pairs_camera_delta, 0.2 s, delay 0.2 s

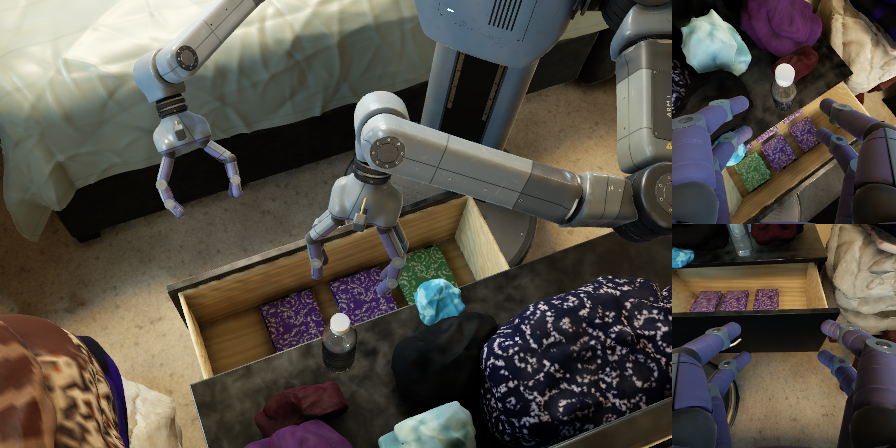R -263 -50 1437, 31 93 17, -93 34 -15, 102, tips 22 -64 176, 22 57 176, -22 57 176, -22 -57 176. L 27 78 1176, -15 85 50, -97 -23 10, 89, tips 22 54 176, 22 -54 176, -22 -54 176, -22 54 176. Camera 1548, 1 -45 -89

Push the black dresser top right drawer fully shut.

R: position x=+25 y=+58 z=+73 rotation rx=+15.0 ry=-6.2 rz=+3.5 grip=-20 thumb thumb_x=+0 thumb_y=+14 thumb_z=+0 index index_x=+0 index_y=-7 index_z=+0 middle middle_x=+0 middle_y=-7 middle_z=+0 ring ring_x=+0 ring_y=+7 ring_z=+0 | L: position x=+0 y=+1 z=+1 rotation rx=+0.3 ry=+0.2 rz=-0.2 grip=+1 thumb thumb_x=+0 thumb_y=+0 thumb_z=+0 index index_x=+0 index_y=+0 index_z=+0 middle middle_x=+0 middle_y=+0 middle_z=+0 ring ring_x=+0 ring_y=+0 ring_z=+0
